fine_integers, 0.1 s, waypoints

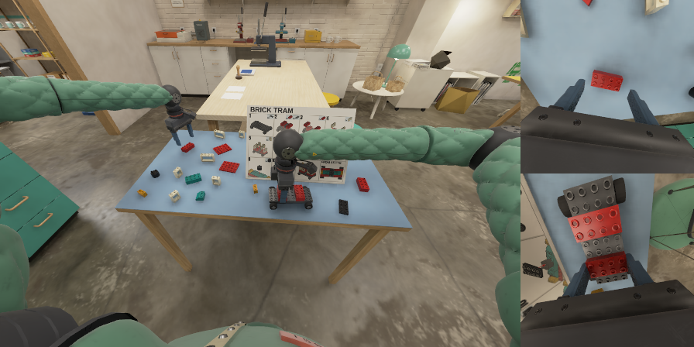R 569 -24 48, 0 0 -100, -99 -12 0, 63. L 854 469 64, 0 -1 -100, -93 36 -1, 78. Base. Head 6 43. Camera 142 12 541, 72 8 -69, 11 -99 0
56930,-2386,4774,-23493,20820,-68,6274,85425,46932,6389,17772,-25900,112,7773,0,0,0,1069,7514

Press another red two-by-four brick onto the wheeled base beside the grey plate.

57012,-2510,4652,-23506,20852,-63,5273,85646,46992,4197,17772,-25897,110,7773,-15,51,4,1215,7531
